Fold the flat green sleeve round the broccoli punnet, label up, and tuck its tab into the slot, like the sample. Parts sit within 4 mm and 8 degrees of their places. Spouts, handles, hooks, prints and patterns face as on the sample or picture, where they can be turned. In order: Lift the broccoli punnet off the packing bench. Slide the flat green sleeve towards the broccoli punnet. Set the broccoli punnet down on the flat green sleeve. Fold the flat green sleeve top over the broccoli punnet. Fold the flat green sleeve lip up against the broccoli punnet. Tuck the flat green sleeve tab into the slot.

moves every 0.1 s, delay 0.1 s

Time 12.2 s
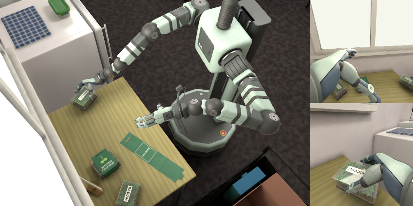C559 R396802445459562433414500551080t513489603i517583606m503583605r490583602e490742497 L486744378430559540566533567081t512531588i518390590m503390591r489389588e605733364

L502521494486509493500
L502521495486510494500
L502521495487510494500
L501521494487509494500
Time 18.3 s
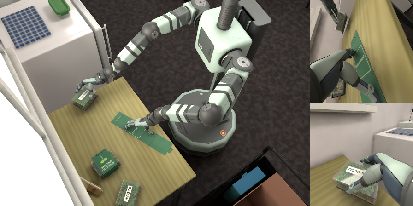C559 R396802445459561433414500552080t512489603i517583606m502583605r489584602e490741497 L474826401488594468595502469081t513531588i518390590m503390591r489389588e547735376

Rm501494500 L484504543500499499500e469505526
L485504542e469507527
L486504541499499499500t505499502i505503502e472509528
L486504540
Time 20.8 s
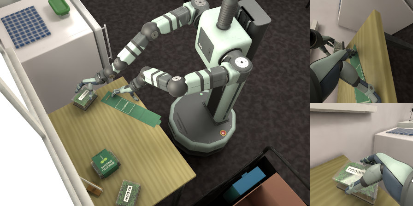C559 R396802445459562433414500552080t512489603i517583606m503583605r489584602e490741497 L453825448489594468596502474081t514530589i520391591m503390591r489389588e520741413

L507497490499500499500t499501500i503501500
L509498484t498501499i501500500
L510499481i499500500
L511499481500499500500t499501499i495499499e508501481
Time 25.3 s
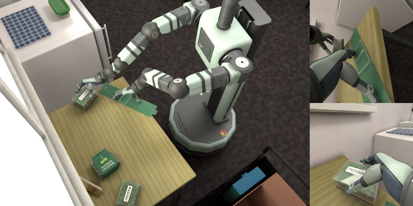C559 R396802445459561432414500551080t513489603i517583606m503583606r489583602e490741497 L455826446491594467597501475081t511531588i514390588m503389590r489389588e521742412

L494503509t504500501
hold
Li504501502
L500504503
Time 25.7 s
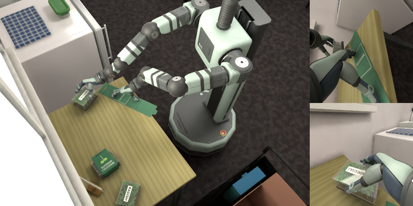C559 R396802445459561433414500551080t513489603i517583606m503583606r489583602e490741497 L454826448490594467596501474081t511532589i514390590m503389591r489389588e520742413

Li505501501
L500503503i506502501
Rt498512503i500493501m501494500r501498500 L500500503t505499501
L501496503i507502501
L506489500500500501500t505499500i507501501
L512484494500500503500t503500500
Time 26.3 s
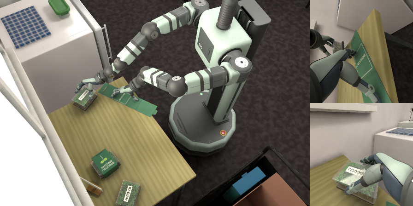C559 R395802445459562433414500552080t511488603i517582606m503582606r490583602e490741497 L454825448490594467596501473081t515531589i519391590m503389591r489389588e520741412

L523485485501500507500t499500500i499499500
L533490477503500510500t497500500i496499499e520495457
Rt501513503m500495500 L538492473504499511500
L538494473503499511500
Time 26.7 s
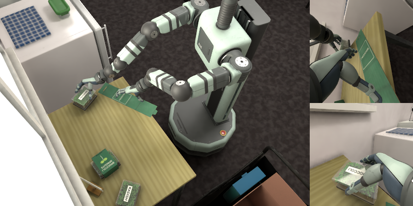C559 R396802445459561432414500552080t511488603i517582606m504582606r490583602e490741497 L464819441480593470596513474081t514531589i519390590m503389590r489389588e528737396

L537494475503500511500
L536494477503500510500
L530496482502500508500
Rt501513503r499498501 L522499487502500507500
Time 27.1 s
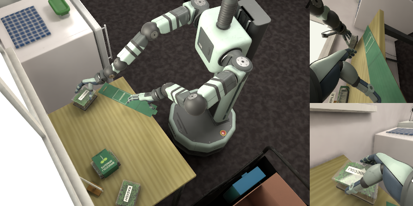C559 R396802445459561433414500551080t512489603i518582606m503582606r490583602e490741497 L480817430466590474593528476081t513531589i518390589m503389590r489389588e540733382

L516501489502500506500
L509508494
Rr500499500 L502514499e494513505
L496511504e496514504
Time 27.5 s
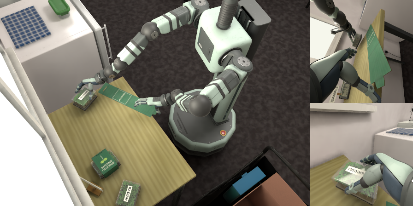C559 R396802445459562433414500552080t513489603i517582606m503582606r489583603e490741497 L485819425461589475591534477081t513531589i518390589m503389591r489389588e539733383

L493505505e497508503
L491502507
L489500507
L489499508
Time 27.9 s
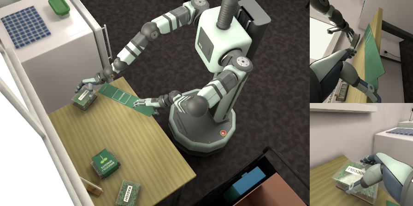C559 R396802445459561433414500552080t513489603i517582606m503582606r490583603e490741497 L482822427460589476591534477081t513531589i518390589m503389591r489389588e538736384

L490499507500499500500
L492499506
L493499504
hold
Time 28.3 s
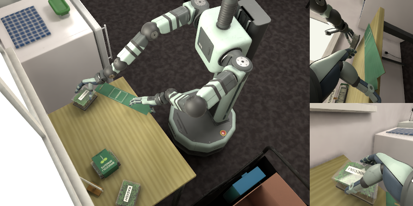C559 R396802445459562433414500552080t513489603i517582606m503582606r490583603e490741497 L477822430461588475591534478081t513531589i518390589m503389591r489389588e537738385

hold
hold
hold
hold
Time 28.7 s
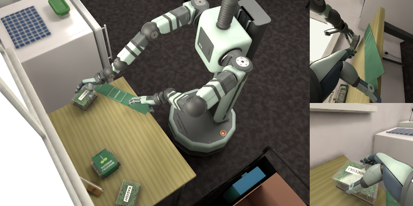C559 R396802445459562433414500551080t513489603i517582606m503582606r490583603e490741497 L476822430461589475591534478081t513531589i518390589m503389591r489389588e537738385

L501500500
hold
L501500501
hold
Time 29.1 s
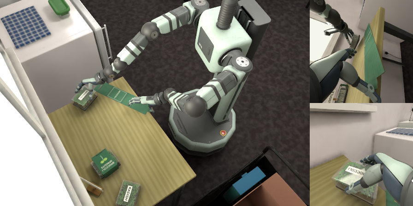C559 R396802445459561433414500552080t513489603i517582606m503582606r490583603e490741497 L476822430461589475591534478081t513531589i518390589m503389590r489389588e537738385

hold
R508498504 L504499499
R517497507 L509498496
R530495511 L514495494
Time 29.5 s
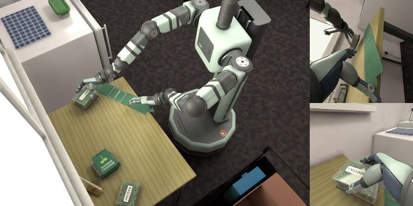C559 R399802446459561433414500552080t513489603i517582606m503582606r490583603e490736498 L478822429461589475591534478081t513531589i518390589m503389591r489389588e537737385

R540495513500499500500 L517492493500500499500
R540496514 L518485491499499496500
R536498513 L518478490498498493500e523487482
R536500513500499500500 L517476490498498492500e516481490
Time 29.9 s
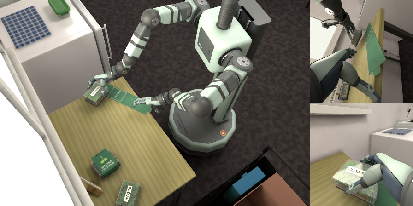C559 R415801451460561432414500551080t513489603i517582606m503582606r490583603e491721501 L485816426466590474593529478081t513531589i518390589m503389591r489389588e544731379

R540500514 L515478490498498493500e507479498
R543501516500499499500e507483499 L511483493498498494500e503484501
R544503515e507488497 L506491497
R537506512501499500500 L502498499
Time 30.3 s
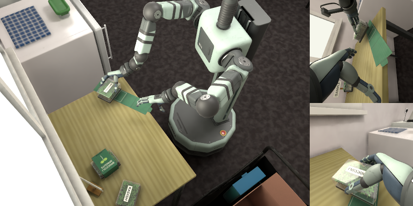C559 R434802456461561431413500550080t513489603i517582606m503582606r490583603e494713501 L490809422473592472596522480081t513531589i518390589m503389591r489389588e547725379

R524508508
R512507504 L500500500499500500500
R505504502
hold
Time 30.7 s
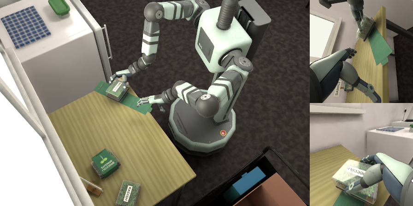C559 R440805458461562431413500549080t513489603i517582606m503582606r490583603e494714500 L490809422473592471596521480081t513531589i518390589m503389591r489389588e546725379

L501499502
hold
hold
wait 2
R500500500
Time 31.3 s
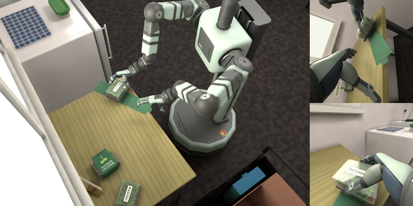C559 R440805458461562432413500549080t513489603i517582606m503582606r490583603e494714500 L490809422473592471596521480081t513531589i518390589m503389591r489389588e546725379

hold
hold
hold
R499501500
R498504498
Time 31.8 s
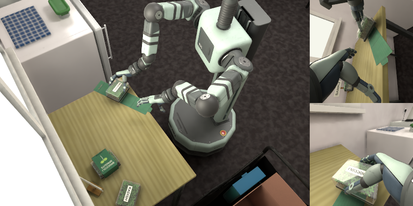C559 R440805458461562432413500549080t513489603i517582606m503582606r490583603e494715500 L490809422473592471596521480081t513531589i518390589m503389591r489389588e546725379

R498507498
R499507499
R500506500
R501504500
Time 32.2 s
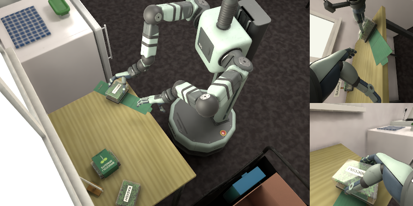C559 R439808457461562432413500549080t513489603i517582606m503582606r490583603e494718499 L490809422473592471596521480081t513531589i518390589m503389591r489389588e546725379

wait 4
Rt499509502i499495501m500496500r501499500
Rt500503501i500498500m500499500r500499500
Rt500499500i500501500m500501500r500501500
hold
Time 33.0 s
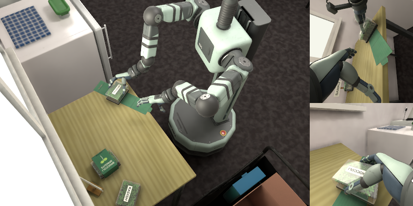C559 R439809457461562432413500549080t513488603i517583606m503583606r490583602e494718499 L490809422473592471596521480081t513531589i518390589m503389591r489389588e546725379

Ri500501500m500501500r500502500
Rt500499500m500501500
Rt500498499i500502499m500503500r500503500
Rt500496498i500507497m500507499r499507499
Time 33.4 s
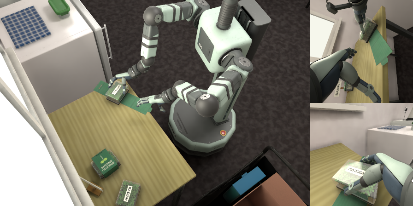C559 R439809457461562432413500549080t513486602i518585606m503585606r490586602e494718499 L490809422473592471596521480081t513531589i518390589m503389591r489389588e546725379

Rt500495497i500510495m500510496r499513496
Rt499497498i500509496m500509496r499511495
Rr500505497
Rt499501500
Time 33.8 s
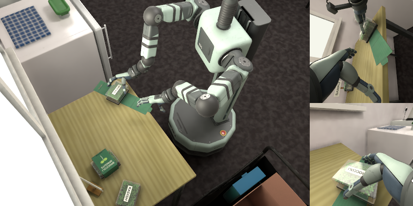C559 R439809457461562432413500549080t513481599i518595601m503595602r489598598e494718499 L490809422473592471596521480081t513531589i518390589m503389591r489389588e546725379

Rt500501500
Rr500499500
hold
hold
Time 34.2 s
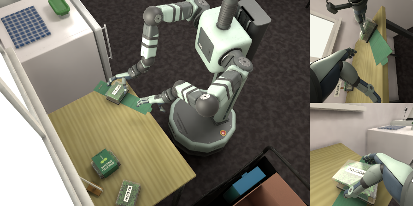C559 R439809457461562432413500549080t513483599i518595601m503596602r489596598e494718499 L490809422473592471596521480081t513531589i518390589m503389591r489389588e546725379

hold
R501496503
R502492504
R503488506
R505483508
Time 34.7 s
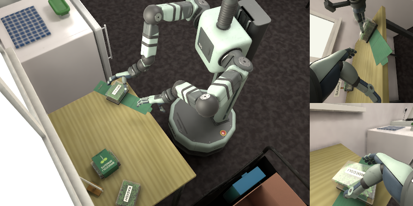C559 R440806458461562432413500549080t513482599i518595601m503596602r489596598e494715500 L490809422473592471596521480081t513531589i518390589m503389591r489389588e546725379

R507479512
R508477516
R508480515
R506485511
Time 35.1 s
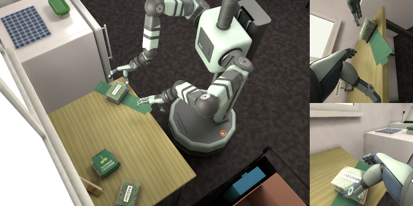C559 R443797463461562431413500549080t513482599i518595601m503596602r489596598e496706505 L490809422473592471596521480081t513531589i518390589m503389591r489389588e546725379

R503492505
hold
hold
R501500501
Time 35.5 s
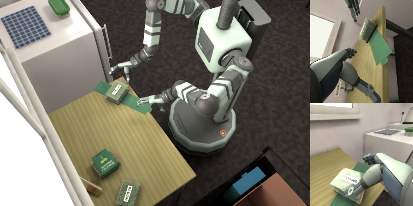C559 R443795464462562431413500549080t513482599i518595601m503596602r489596598e496704506 L490809422473592471596521480081t513531589i518390589m503389591r489389588e546725379

hold
hold
R501499501 B499497503
B496488513
B492475526
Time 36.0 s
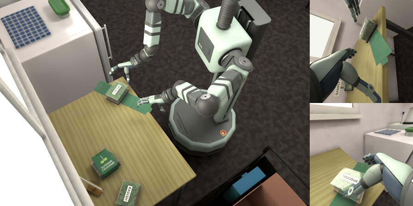C559 R444795464463562431412500548080t513482599i518595601m503596602r489596598e496704507 L491809422474592471596521481081t513531589i518390589m503389591r489389588e548725380

B488462539
B485452549
B483446556
B482443559
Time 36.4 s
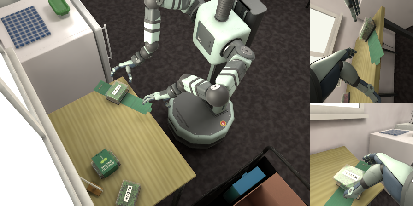C559 R448795465473562426406500535080t513482599i518595601m503596602r489596598e493704514 L500809431478592467598521495081t513531589i518390589m503389591r489389588e562725397

B483443560
B484445557
B486452550
B488461540
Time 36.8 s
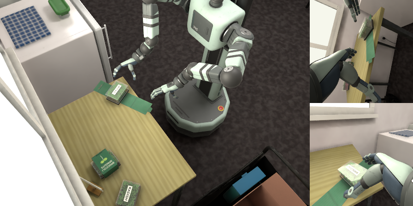C559 R452795466486562423402500518080t513482599i518595601m503596602r489596598e489704522 L510809441484592464597521512081t513531589i518390589m503389591r489389588e577725418

B491473529
B495486516
hold
hold
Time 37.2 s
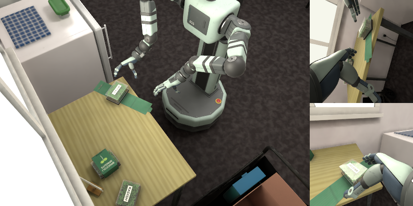C559 R453795466490562422401500512080t513482599i518595601m503596602r489596598e487704524 L512809445486592463596521517081t513531589i518390589m503389591r489389588e581725426

hold
hold
hold
hold
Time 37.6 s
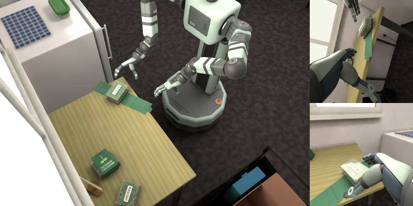C559 R453795466490562422401500513080t513482599i518595601m503596602r489596598e487704524 L513809444486592463596521517081t513531589i518390589m503389591r489389588e581725425

hold
hold
hold
Rt514510504i501505497m500502500r500501500
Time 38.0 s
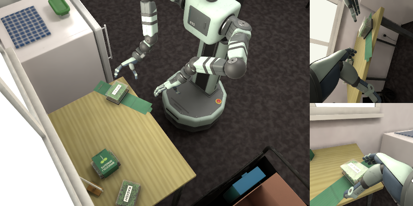C559 R453795466490562422401500513080t513482599i518595601m503596602r489596598e487704524 L512809444486592463596521517081t513531589i518390589m503389591r489389588e581725425

Rt541535501i502512493m500508498r499505498
Rt551562486i504520486m500522493r498513494
Rt533579468i503516487m500526488r497517491
Rt498573462i503513488m501520489r497518487
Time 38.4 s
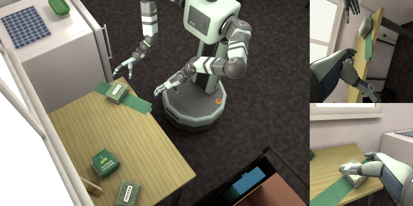C559 R453795466490562422401500513064t567539589i521614589m503617595r488609593e487704524 L512809444486592463596521517081t513531589i518390589m503389591r489389588e581725425

Rm501510492r498511491
Rt482523486m500505495
Rt491506497i497492508m500496503r499500500
Rt496491506i492467522m499462518r500483511
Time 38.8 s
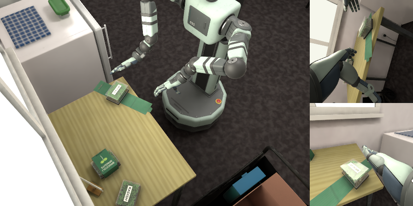C559 R453795466490562422401500513025t550585563i522619584m504626588r485620584e487704524 L512809444486592463596521517081t513531589i518390589m503389591r489389588e581725425

Rt492477511i492441524m500423505r503440514
Rt482466508i496434513m502420472r506419485
Rt473462500m502450461r506437462
Rt479474496i500478498r503473462
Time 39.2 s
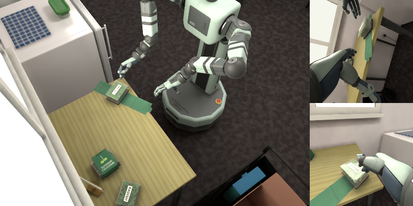C559 R453795466490562422401500513000t531553573i514551607m505539575r491538577e487704524 L512809444486592463596521517081t513531589i518390589m503389591r489389588e581725425

Rt487485495
Rm500499495r500499494
Ri500498499m500500496r500500495
Rt499498499i501496499 Lt509493505i500498499m500499500
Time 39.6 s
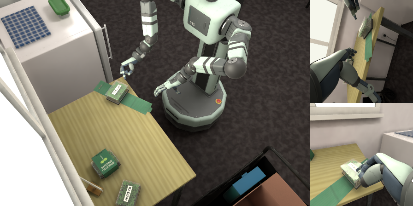C559 R453795466490562422401500513000t519539568i514544606m505536564r491534558e487704524 L512809444486592463596521517081t513531589i518390589m503389591r489389588e581725425

Lt537470509i502495497m500495501r500498499
Lt554441500i503492494m500487498r498497499
Lt544418481i504494495m500484494r497492496
Lt507413466i503494495m501491497r496492496
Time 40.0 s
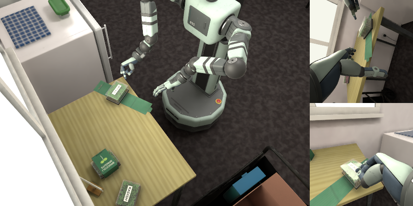C559 R453795466490562422401500513000t518537568i515541605m505537563r491534555e487704524 L512809444486592463596521517081t568478591i521383584m503376588r488384586e581725425

Lt484437470
Lt476466485i500499500m500500501r499500500
Lt486491499i497510510m500505506r500503503
Lt491508508i492534523m499538519r501518512
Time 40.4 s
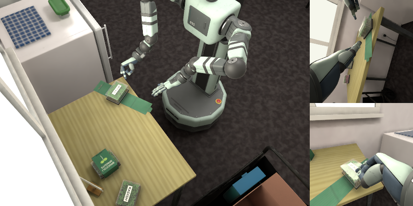C559 R453795466490562422401500513000t518537568i515541605m505537563r491534555e487704524 L512809444486592463596521517025t553416563i522382584m504374588r485381584e581725425

Lt489522512i492559524m500577505r503560513
Lt480533507i496567512m501580472r506580483
Lt472538496i499545502m502550460r505563462
Lt480527494i500521498r504527461
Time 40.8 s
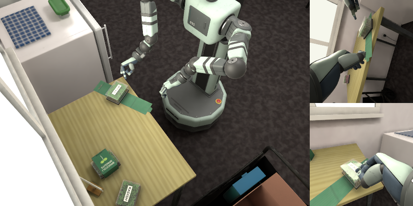C559 R453795466490562422401500513000t518537568i515541605m505537563r491534555e487704524 L512809444486592463596521517000t531446573i514450607m504461575r491462576e581725425

Lt488514496m501502491r501505481
Lt495505498i500502499m500501495r500500493
Lt497503499i501504499m500500496r500500497
R499500501500497500500 L499499501502498502500
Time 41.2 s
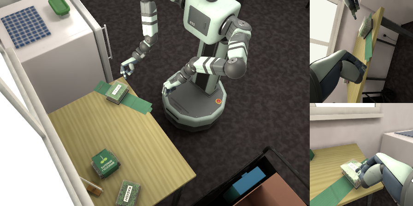C559 R453795466490562422401500513000t518537568i515541605m505537563r491534555e487704524 L512809444486592463596521517000t519461568i514457605m505464564r492466556e581725425

R496500500499494501500 L498498500504496504500i501504499r500500499
R492501499499490502500 L497498499506494507500i500502499
R488501499499486502500 L495499499509491510500
R487500498498483503500e491502507 L495499499510490511500
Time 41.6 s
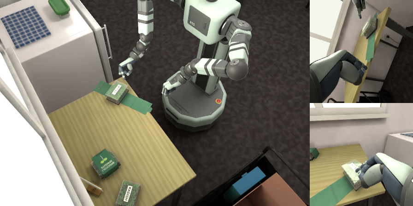C559 R450796465500561421400498498000t518537568i515541605m505537563r491534555e483704528 L511809444480593471591528529000t518463568i515461604m505463562r492466555e584728424

R486499498497483503500e493507502 L495498499510490511500i500501500
R487500497497483503500 L495498498510490511500
R488499497498482503500 L495498498510490512500i500501500
R488499497498482503500 L495499499510490511500i500499500
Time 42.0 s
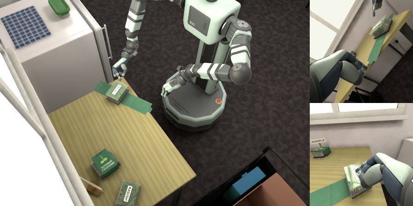C559 R444796464517560422404492473000t518537568i515541605m505537563r491534555e479708529 L508808443468593481580537547000t518463568i515461604m505463562r492466555e589733422

R488500497497483503500 L495499499510490511500
R488500497497483502500 L494498499510490511500
R487500496498483502500 L495499498510490511500
R487500496498483503500 L495499498510490511500i500499501
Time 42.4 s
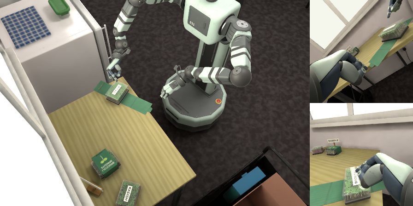C559 R439797463534559427415486450000t518537568i515541605m505537563r491534555e472718531 L505808442456589489565540565000t518463568i515462604m505463562r492466555e589736422

R488500497497483503500 L495499498510490512500
R487500497497484503500 L496499499510490512500
R487502497498484503500 L495499499510490511500i500499500
R489505497498485503500 L496499500509491510500
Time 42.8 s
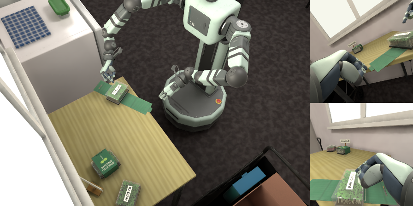C559 R433797462548559436431481430000t518537568i515541605m505537563r491534555e466731535 L503808441443582494547538580000t518463568i515461604m505463562r492466555e584738423

R492507496498487502500 L497499500508492509500
R497508493498488501500 L496500500508492509500
R501506492498490501500e499564517 L496500499509491510500
R495502500498495502500 L496501499510490511500
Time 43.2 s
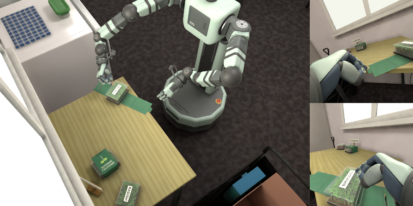C559 R432802459559559445446478419000t518537568i515541605m505537563r491534555e463755542 L500807440432574496530532590000t518463568i515460604m505463562r492466555e578739424

R491498507499500502500 L497503499510490511500
L496509500510490511500
L496517500510490511500
L496524499510490511500
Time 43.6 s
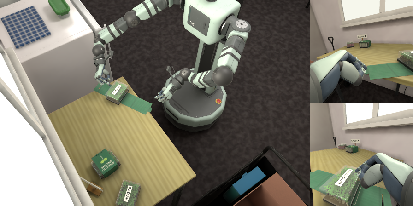C559 R429802461558560445446477419000t518537568i515541605m505537563r491534555e464762544 L498811440422562495511521597000t518463568i515460604m505463562r492466555e568743428

L496526499510490511500
L497523500509491510500
L498517501507493507500
L500510501504495504500
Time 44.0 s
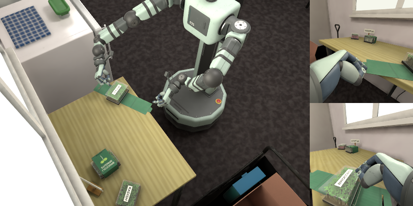C559 R429802461558560445446477419000t518537568i515541605m505537563r491534555e464762544 L495821439415551492496509600000t518463568i515460604m505463562r492466555e563754432

L502504500
L502501501500500501500
hold
L501499501
